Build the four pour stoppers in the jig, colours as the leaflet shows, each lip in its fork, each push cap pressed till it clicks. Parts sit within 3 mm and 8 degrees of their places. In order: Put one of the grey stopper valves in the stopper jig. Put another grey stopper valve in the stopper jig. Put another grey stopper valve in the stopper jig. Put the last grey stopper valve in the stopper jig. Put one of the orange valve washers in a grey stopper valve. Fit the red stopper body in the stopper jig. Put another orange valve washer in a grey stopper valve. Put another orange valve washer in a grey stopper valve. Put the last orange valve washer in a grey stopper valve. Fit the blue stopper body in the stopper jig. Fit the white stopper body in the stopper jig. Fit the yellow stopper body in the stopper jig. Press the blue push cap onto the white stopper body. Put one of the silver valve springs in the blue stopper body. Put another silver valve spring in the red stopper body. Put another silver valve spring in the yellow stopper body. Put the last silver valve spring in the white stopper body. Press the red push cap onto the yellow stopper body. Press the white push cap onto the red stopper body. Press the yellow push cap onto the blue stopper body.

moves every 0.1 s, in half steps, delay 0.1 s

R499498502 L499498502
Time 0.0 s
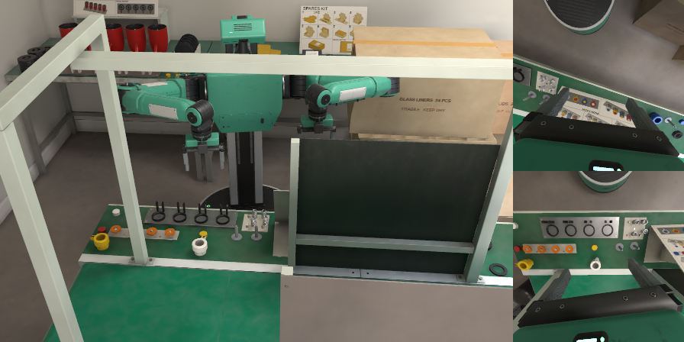C534 R454755630500600501600500508110e380712686 L555760670500600500600500508110e629719726

B504500497
B513500491
B525500483
B536499476
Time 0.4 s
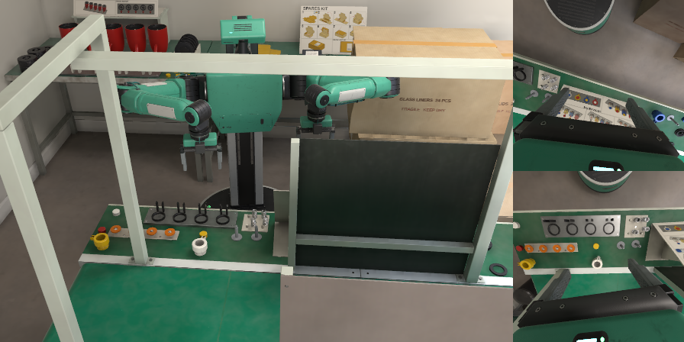C534 R451754627500600500600500506110e379712684 L553760666500600500600500506110e628719721

B543498470
B547498467
B547499468
B542499471
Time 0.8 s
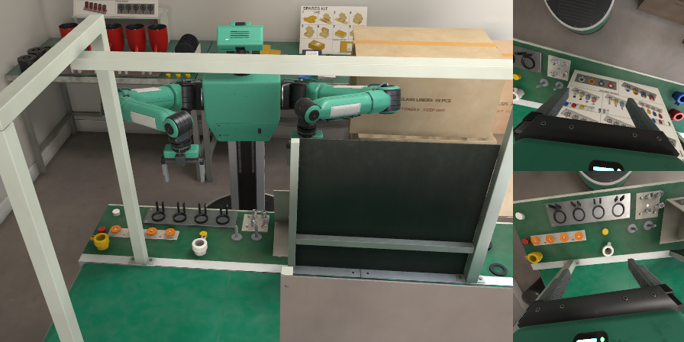C534 R436755611500600501600500497110e371712676 L541760639500600500600500496110e622719691

B534499476
B524499483
B511499492
hold
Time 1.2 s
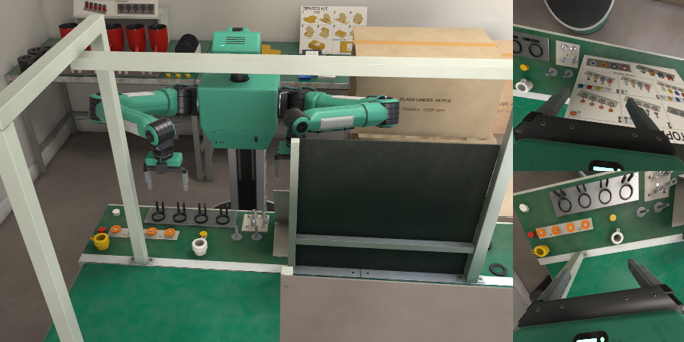C534 R426755601500600501600500491110e363712670 L532760623500600501600500490110e615719666

hold
hold
hold
hold
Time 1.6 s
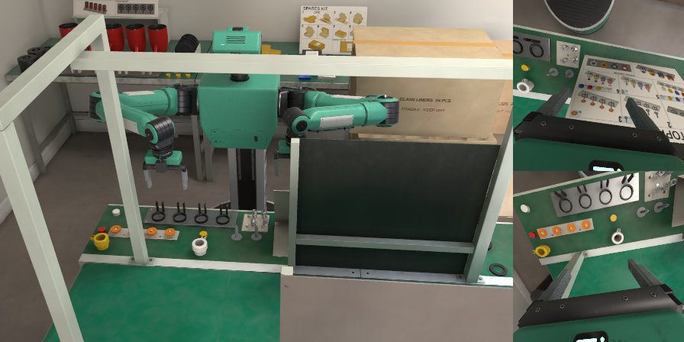C534 R425755602500600501600500490110e363712669 L532760624500600500599500490110e614719665

hold
hold
R511506506500500500460 L514502503500500500460
R525520508500500500460 L530508502500498500460
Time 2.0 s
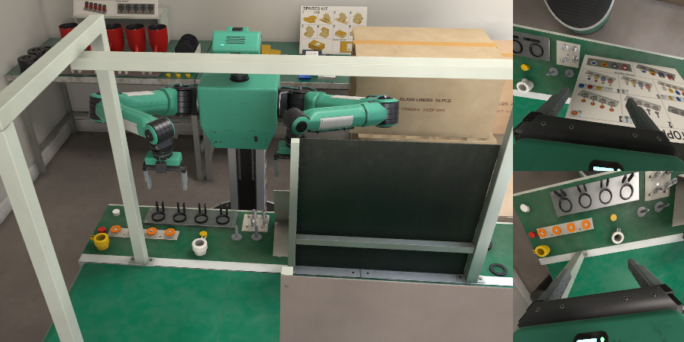C534 R425755601500600501600500490110e363712669 L532760623500600500599500490109e614719665

R546538515500500500460 L559516504502492501460
R563552522500500500460 L585522506504482500460
R575560525498500499466 L606528508507466499466
R580564528 L620534508509450500500e557534573
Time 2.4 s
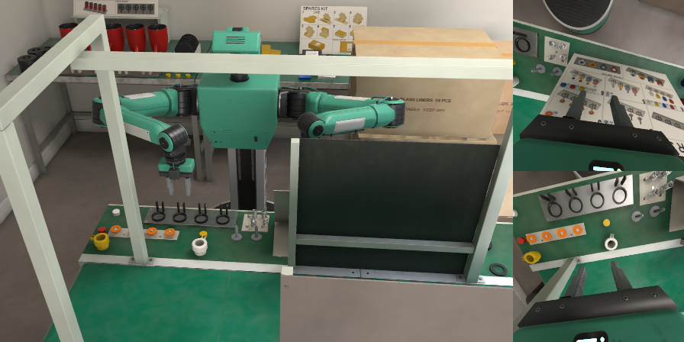C534 R437764605500600501600500490037e366715666 L547765624499600503600501500036e622724672

R580566528500500500500 L623534510512438502500e554534578
R580566528 L621532509513430505500e546536576
R580566528 L620534508513428505500e540536575
R580566528498498499500 L618532507512428506500
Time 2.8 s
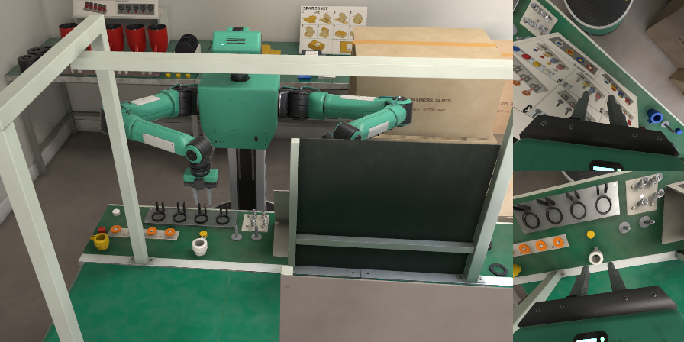C534 R455780611500600501600500490035e374719659 L575773625493599511588501548035e634732690

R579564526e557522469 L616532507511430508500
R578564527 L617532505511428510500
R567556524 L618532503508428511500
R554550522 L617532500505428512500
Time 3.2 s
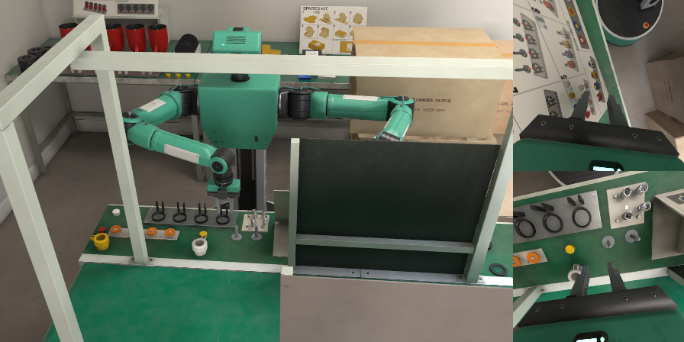C534 R472794616500600500600500491035e386724653 L602781626479597512549500587035e641739706

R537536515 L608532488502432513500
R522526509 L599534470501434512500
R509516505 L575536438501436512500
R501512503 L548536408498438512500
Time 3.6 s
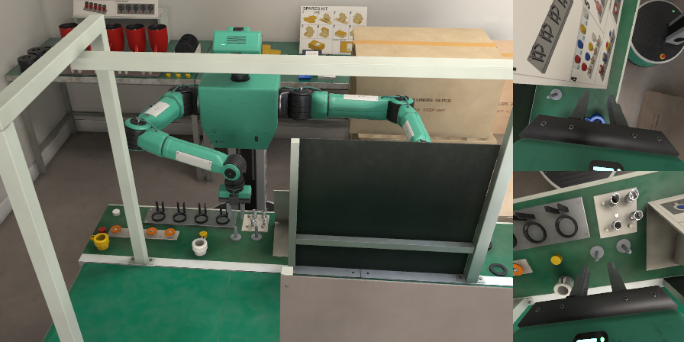C534 R480802619500600500600500491035e393729649 L626789622465594500498500600035e643743716

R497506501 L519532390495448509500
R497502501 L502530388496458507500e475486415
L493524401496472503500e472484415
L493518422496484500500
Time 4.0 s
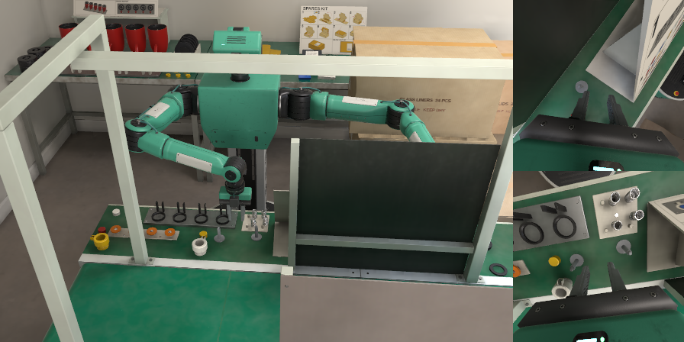C534 R480803619500600500600500491035e394730649 L630797599461591485462499593035e640741702

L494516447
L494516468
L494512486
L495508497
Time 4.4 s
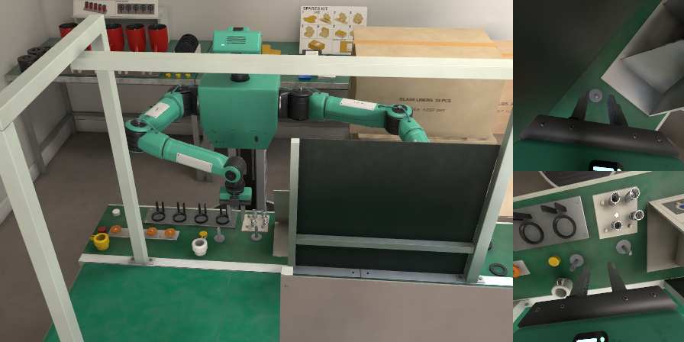C534 R480803619500600500600500491035e394730649 L630801588462591482458500591035e635741691

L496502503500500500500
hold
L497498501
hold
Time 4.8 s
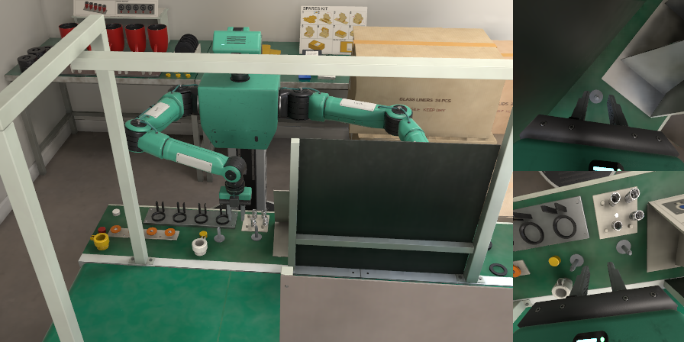C534 R480803619500600500600500491035e394730649 L630802588462591483458500591035e635741690

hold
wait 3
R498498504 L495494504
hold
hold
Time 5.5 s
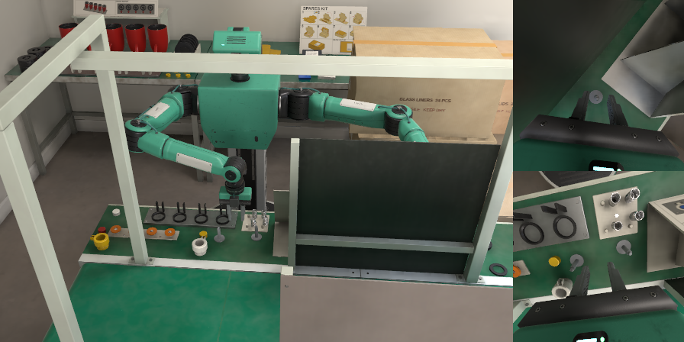C534 R480803619500600500600500491035e393730649 L629802588462591483458500591035e635741690

L499496502
hold
R496498503
R487502502 L499506502
R475506500 L499520502
R456516497 L498536504
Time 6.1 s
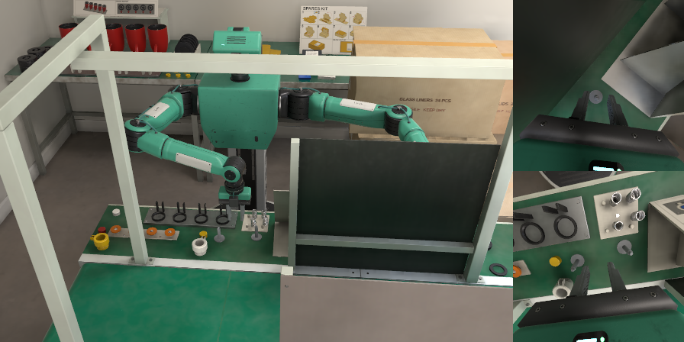C534 R479804619500600500600500491035e393730649 L630803588462591482458500591035e635741690

R437526494 L500546504
R435532495 L501550503
R445534496 L499546502
R464538499e484516505 L499534502
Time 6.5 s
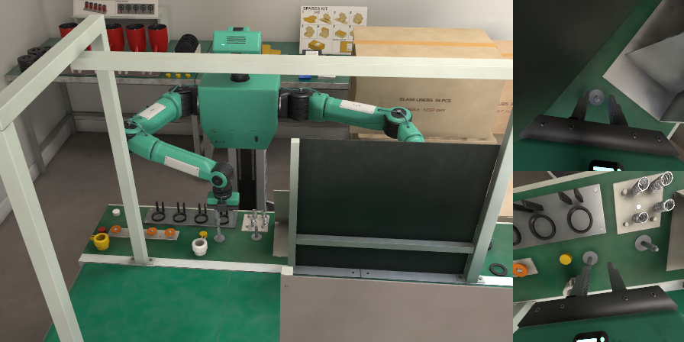C534 R469808618500600500600500491035e383733652 L630811589462591483458500591035e634744689

R484542501 L499520502498500499465
R495534502 L499508502
R499522502 L499500502500500500500
R499510502
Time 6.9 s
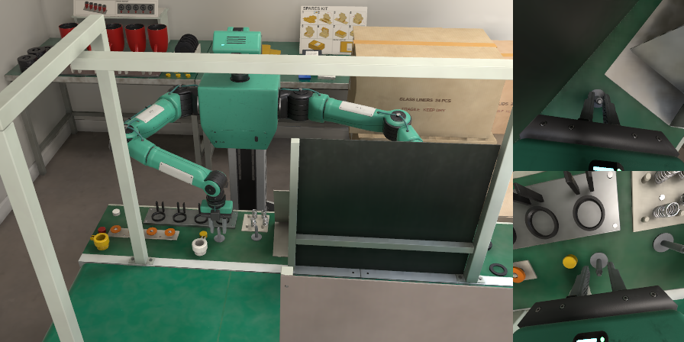C534 R463818618500600500600500491035e380737653 L630819588462591482458500591011e634746688

hold
L496496503
R499498502500500500465
hold
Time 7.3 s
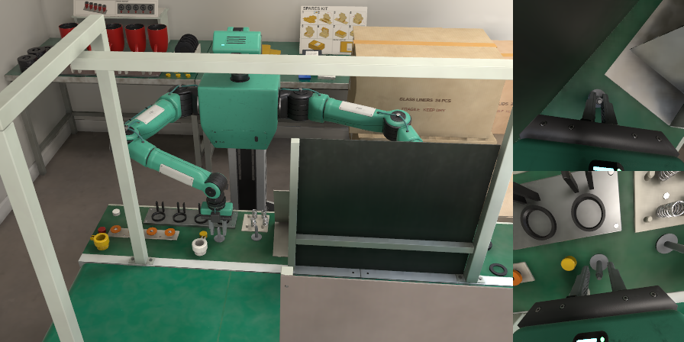C534 R463819618500600500600500491035e380738653 L630819588462591482458500591010e634746688

hold
hold
hold
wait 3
R499484502 L499482502
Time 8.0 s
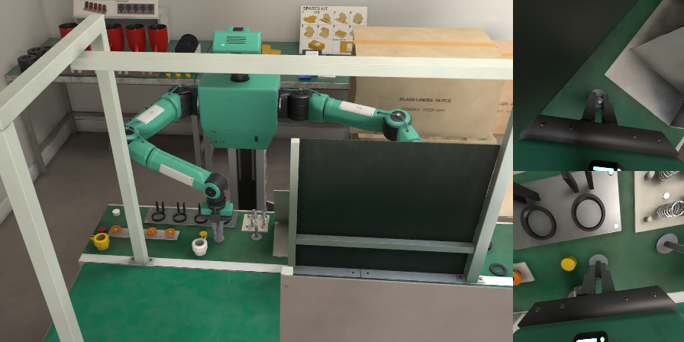C534 R463819618500600500600500491011e381738653 L630819588462591482458500591010e634746688

R496466503 L498464504
R489440508 L498436508
R477424517 L500416518500502500500e507476517
R456430533 L500418547500512500500
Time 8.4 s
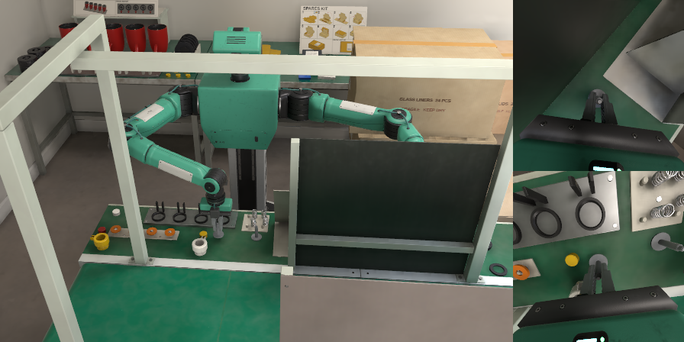C534 R462812618500600500600500491011e379734654 L630811589462591482458500591010e635744690

R432450548 L501436580500524500500
R418470558500502500500 L504462608500546500500
R411484562 L501482627500564500500
R409494563e421494565 L491492630502574501500
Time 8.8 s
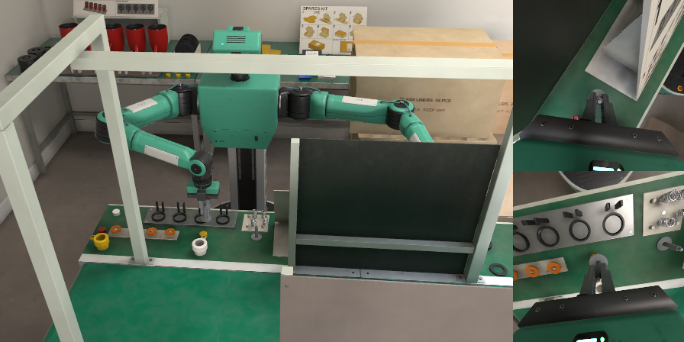C534 R449801627500600499600500490011e364728663 L631798605460591489477501597010e640742703

R409496561 L475494622502576501500
R419496555 L443494597502576501500
R433498546 L414496570503576499500
R451502533 L394496544503578499500
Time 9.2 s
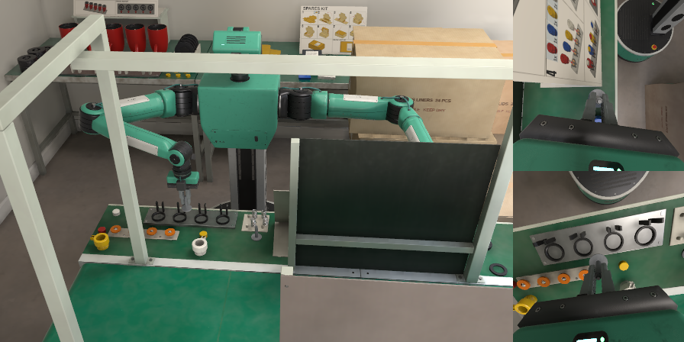C534 R432799639501600499600499490011e347727679 L627796628459591509525501597010e643744716

R469506520 L385496526502578501500
R484508510e495504509 L384496519502580501500e485484434
R493510505e499500502 L383496516502580501500e479478424
R498506504 L384492514500578500500
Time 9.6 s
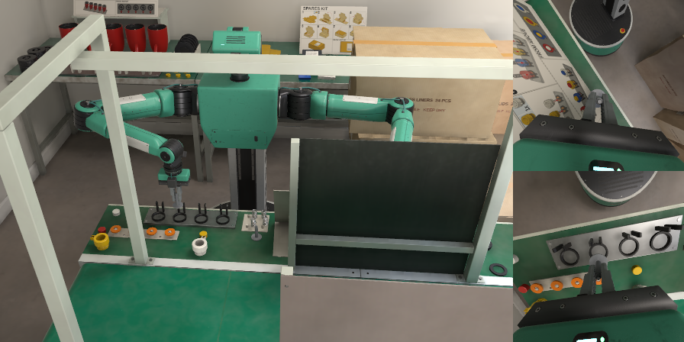C534 R423801645500600500600500490011e341729685 L601796637475591533580500561010e641743708

R499502502 L386494515500576500500
L389494514502566501500
L392496512502552501500e459482415
L409496509500532500500e462482430
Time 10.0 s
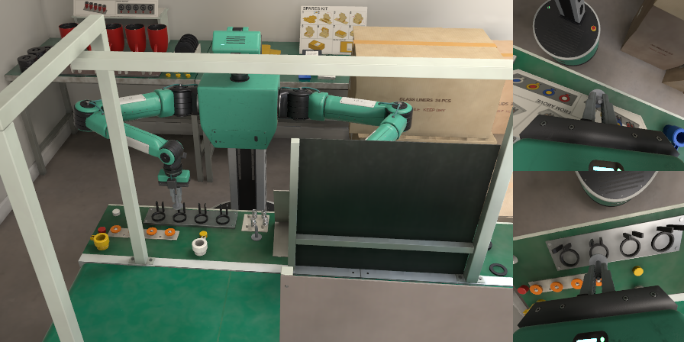C534 R423802645500600500600500490011e341729686 L576795639497591542600499508010e635739689

L428494508499516502500e467490447
L452496506499508502500e479496467
L473498504e486498479
L487498502e492498489
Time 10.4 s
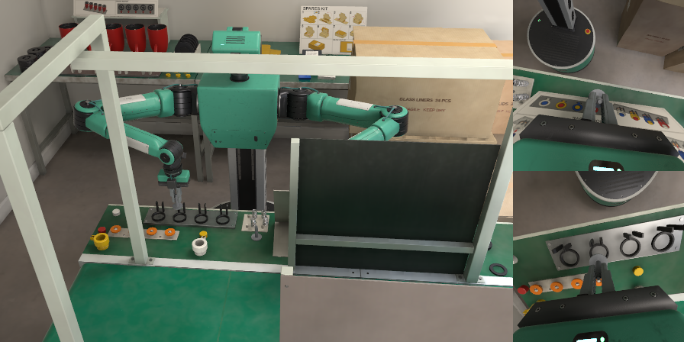C534 R423802645500600500600500490011e341729686 L559794640504591542600500491010e628736678

hold
hold
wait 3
L502500501
hold
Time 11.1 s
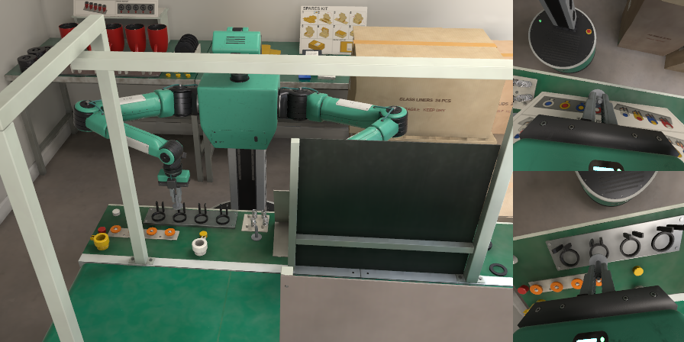C534 R423802645500600500600500490011e341729686 L558794640504591542600500491010e627736677

hold
hold
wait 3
R501514503
R503528504
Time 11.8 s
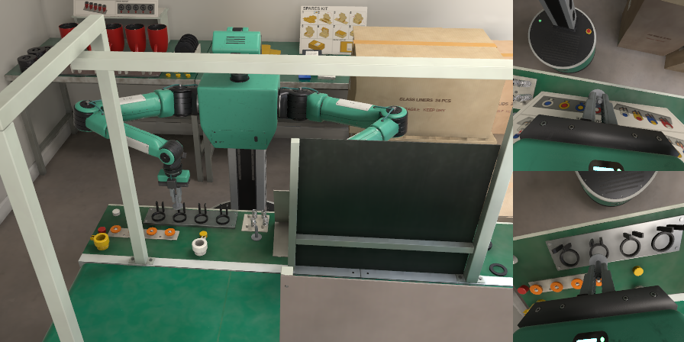C534 R423802645500600500600500490011e341729686 L558795640504591542600500491010e627736677

R501540503
R503546504
R501540503
R501530503 L499498502
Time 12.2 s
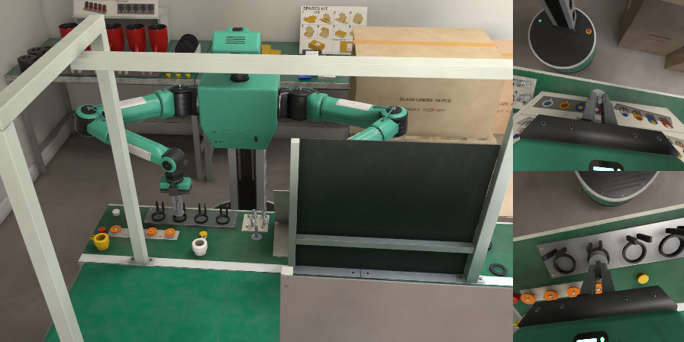C534 R423811646500600500600500490011e341733684 L558795640504591542600500491010e627736677

R501522503
R499516502
hold
R499502502
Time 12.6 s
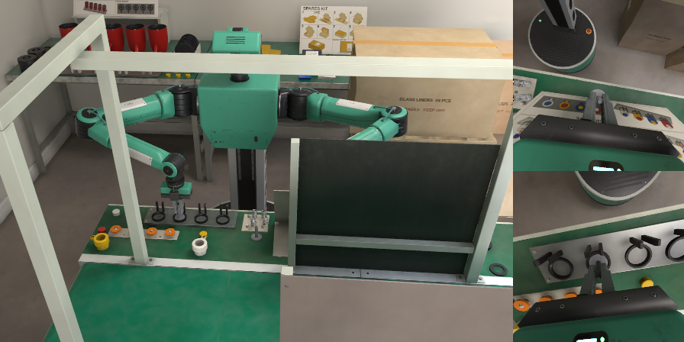C534 R423816646500600500600500490011e342736683 L558795640504591542600500491010e627736677

R499498502500498500500
hold
hold
R499500502500500500518 L486498502
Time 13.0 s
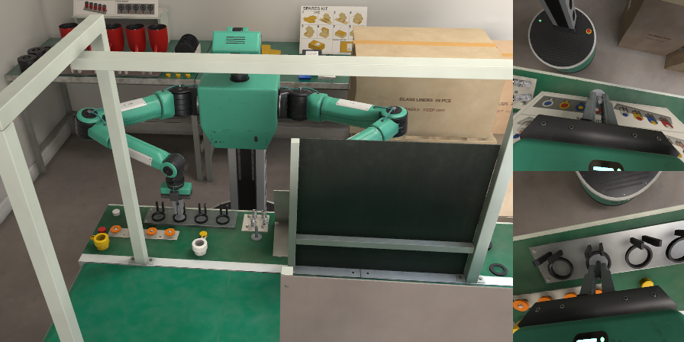C534 R423816646500600500600500491011e342736683 L558795640504591542600500491010e627736677

L470500502
L442500503
R500496500 L415502503
R500484500 L392504504e433492425
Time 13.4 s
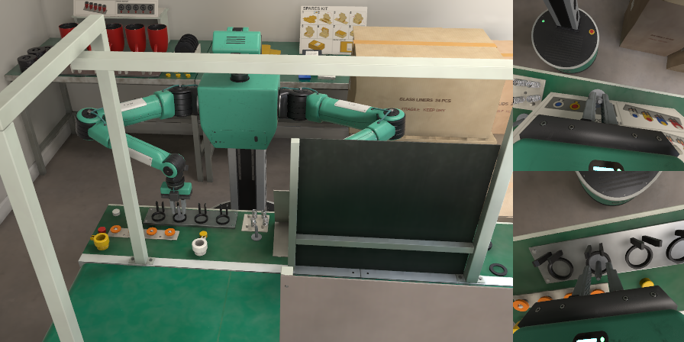C534 R423816646500600500600500491029e342736683 L549795640504591542600500491010e624735672

R498472499 L378504504e420486420
R493462487500490500500e501478503 L374502504e411490420
R487460473500478500507 L371502505e405498423
R485464465500470500500 L374504504e401502430
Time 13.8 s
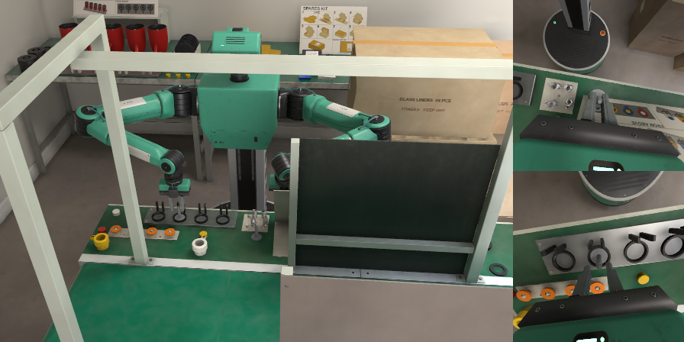C534 R422810643500600500600500497029e341733684 L522796641505591542600499490010e607733655

R484474467500466500500 L374506504e396506436
R483476464499464502500 L372502503e387500443
R483478464499464502500 L374502504e387500452
R484478462500466500500 L381504503e392508461
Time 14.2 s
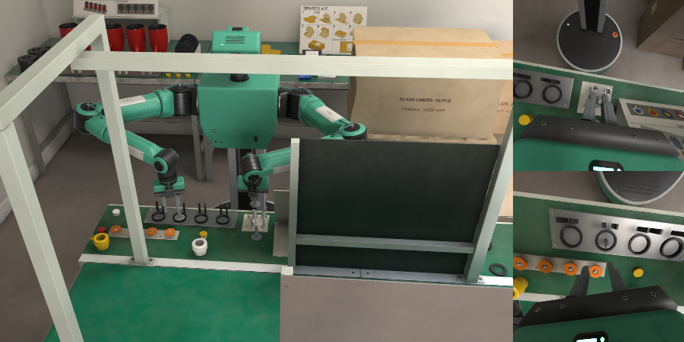C534 R418804635500600500597500523036e342730684 L493797642505591542600499490010e584733641

R485480463500468500500 L390504503e394510470
R488484471499480502500 L410506503e414510480
R492488480499492502500 L428504503e428506487
R497492492 L452504502
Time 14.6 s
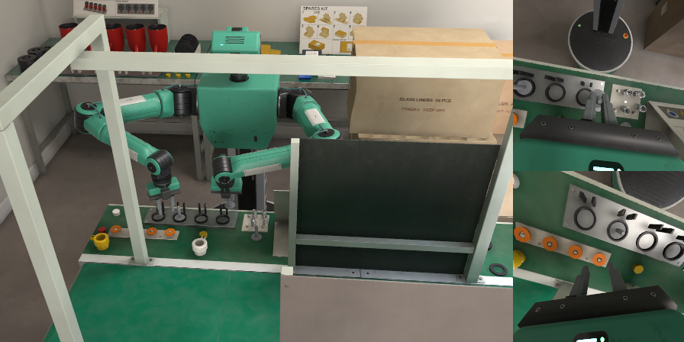C534 R415801628500600500591500540036e342729683 L473799642505591542600499490010e561734634

R501496498500500500500 L472506501
L488508501
L497508501
L502506501
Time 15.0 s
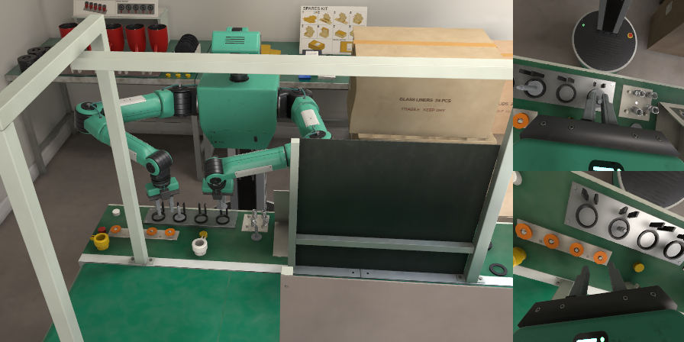C534 R415800626500600500591500541036e343729683 L465801642504591542600500491010e554735633

R501498503
L502500501
L502500501
hold
hold
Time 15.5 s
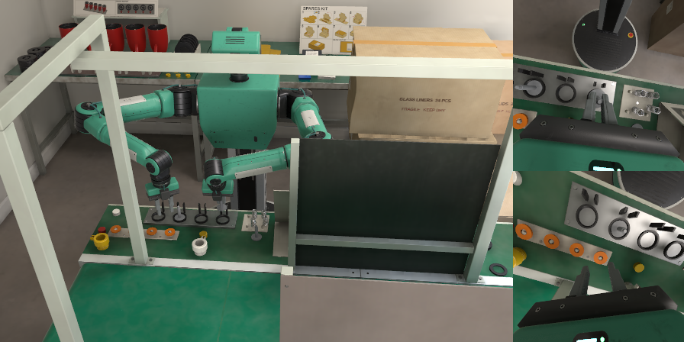C534 R415800626500600500591500541036e343729683 L465801642504591542600500491010e554736633

hold
hold
R504498502 L504498502
R504498500
L504498502
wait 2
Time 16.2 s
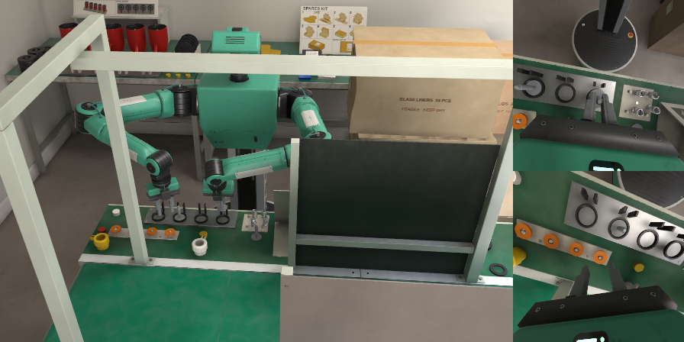C534 R415800626500600500591500541036e343729683 L465801642504591542600500491010e554736633

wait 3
L500512500
L501526498
L502538496
L501544494500500500500
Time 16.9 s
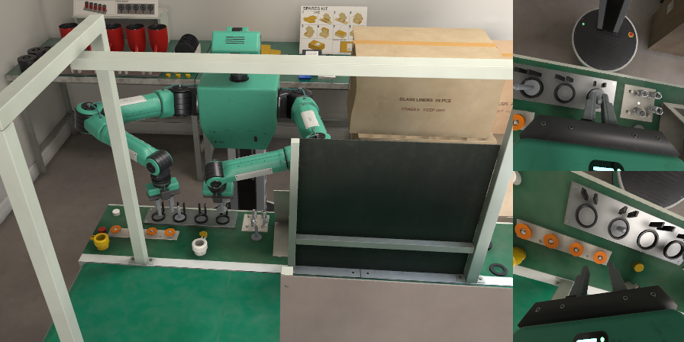C534 R415800626500600500591500541036e343729683 L465803642504591542600500491010e554738633

L502540496
L501530498
L501520503
L501514503
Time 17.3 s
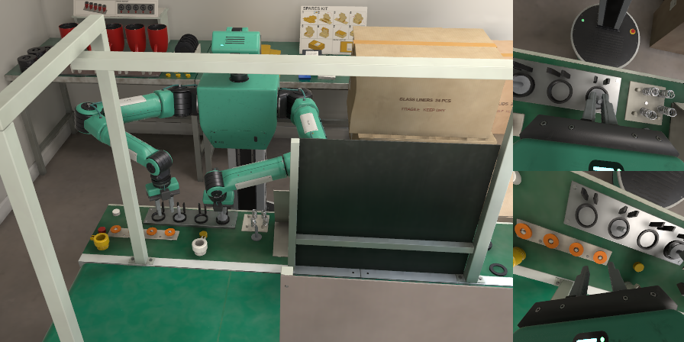C534 R415800626500600500591500541036e343729683 L465813641504591542600500491010e553743632

hold
hold
hold
L502498501500500500518
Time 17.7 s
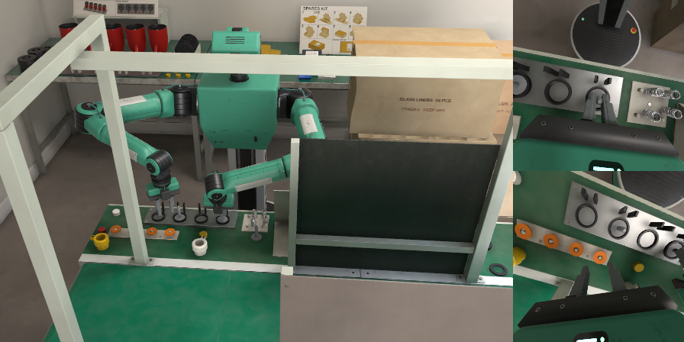C534 R415800626500600500591500541036e343729683 L465815641504591542600500491010e552744632

hold
hold
hold
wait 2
L504492502
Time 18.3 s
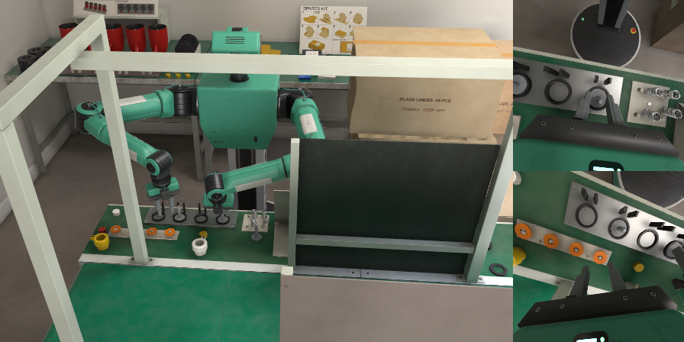C534 R415800626500600500591500541036e343729683 L465815641504591542600500491028e552744632

L502478501
L505462503e506478501
L513452505e512470502
R511498501 L536456505
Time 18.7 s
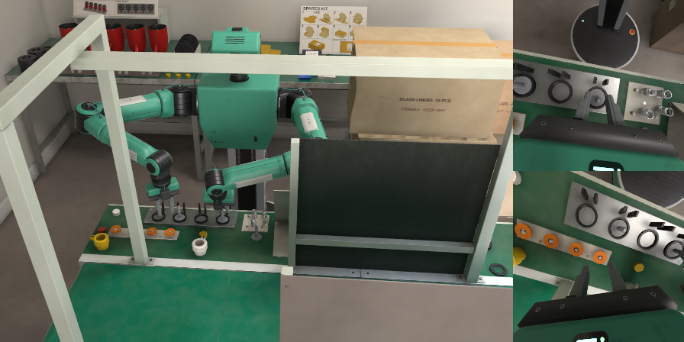C534 R415800626500600500591500541036e343729683 L465811641504591542600500491028e553742632

R525498500 L569474507500498500500
R551500497500496500500 L598490511497494501507
R580502494500490500500 L620496513497492501500e619490531
R606502492500484500500 L630494514496490500500e624488542
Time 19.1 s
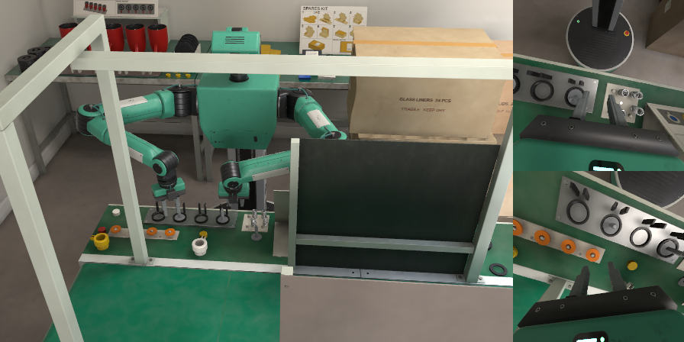C534 R423801625500600500590500543036e346729679 L482805643502591541600500494035e568737635

R622502491500476500500 L630494514493488501500e627488555
R632502490500472500500 L630496514491486500500e629494568
R633502491498470499500 L631496512492484498500e624496578
R631504492498470499500 L630498507492484498500e613498586
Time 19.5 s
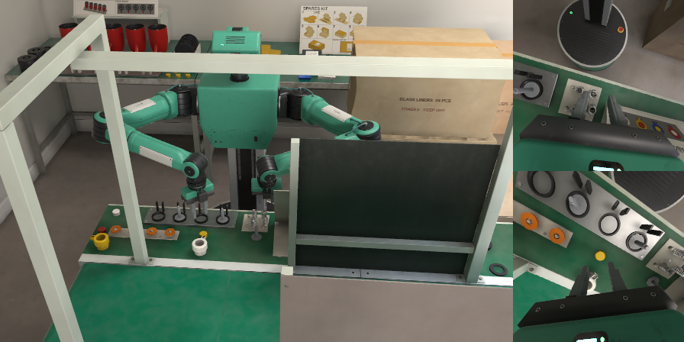C534 R450801623500600501581500559036e364728663 L511804645498594535600501504035e597735647

R632504490500470500500 L630496502490484497500
R627504490500472500500 L628494497490482497500
R622504491498472499500 L629496491492482498500
R607504493498478499500e602508472 L630496484490484497500e573512606
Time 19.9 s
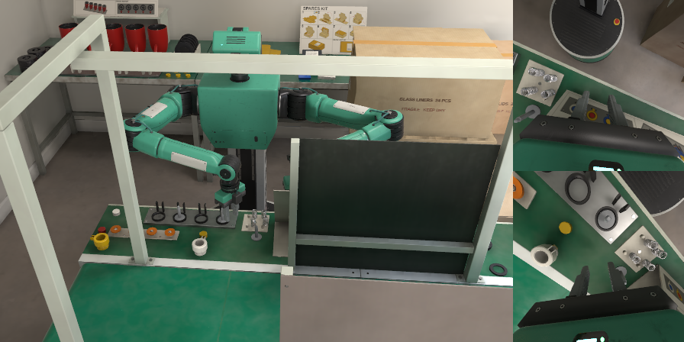C534 R475803621499600501567500574036e389730650 L536804645495596529599501515035e622736669

R587504493498486499500 L629494482490484497500e558512600
R564506495 L627494481491482495500e550514598
R542508497499498497500 L628496479491482495500
R521508499 L628494479491484495500
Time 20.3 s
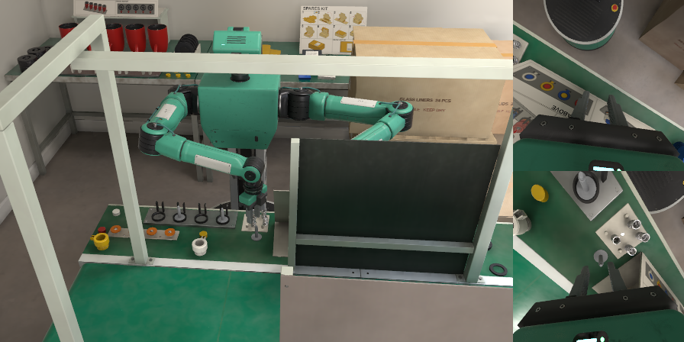C534 R497805619499600500558500581036e408732646 L569803641493598521595501530035e636739693

R506508501 L628494479491484495500
R499508502 L629494477489482494500
R497504501 L631494478490482493500
L631494478492484494500
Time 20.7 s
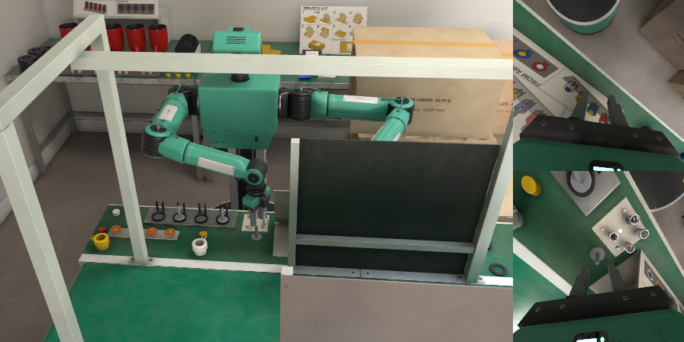C534 R499807619500600500558500582036e411734646 L598802636493599513591501542035e642743712

L631494478492482494500
L631494478490482493500
L633494479490484493500
L631494478492484494500
